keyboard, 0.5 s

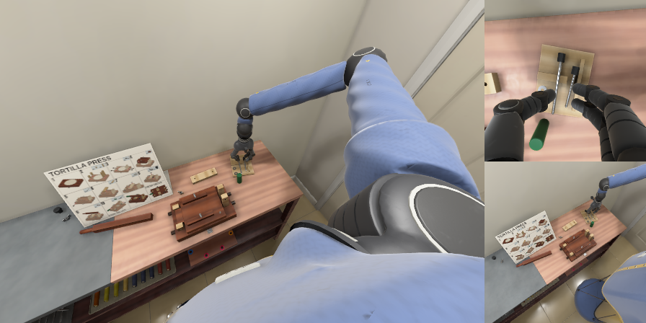R 2 738 667, -3 99 14, 96 -1 28, 28, tips 0 -29 176, 15 22 178, -15 22 178. Base. Head -30 49. Camera 1700, 0 76 66, 100 0 0

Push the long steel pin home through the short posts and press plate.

> a40 f12 w35 i3 q18 l2 x12 thumb 0 3 1 index 0 1 1 middle 0 1 1
